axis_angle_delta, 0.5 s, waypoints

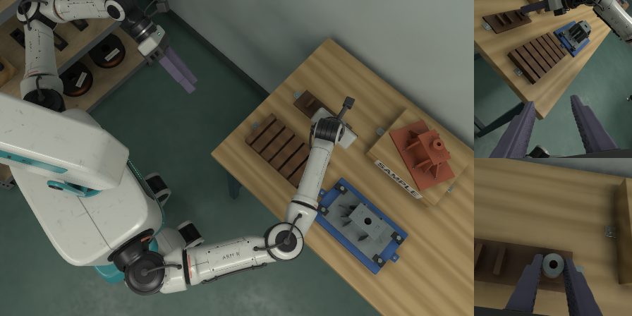R 736 -192 52, 54 10 -84, 18 -98 0, 31. L 401 121 225, 19 -78 -60, -42 -62 66, 53. Base. Camera 225 -338 1155, 16 22 -96, 81 -59 0

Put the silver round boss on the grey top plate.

right position: -8.2 -14.9 6.9; rotation: -0.01 -0.85 -0.53 0.1; gripper: 0.0
left position: -0.1 0.0 0.1; rotation: -0.66 -0.74 0.12 0.1
base: 0.0 0.0 0.0
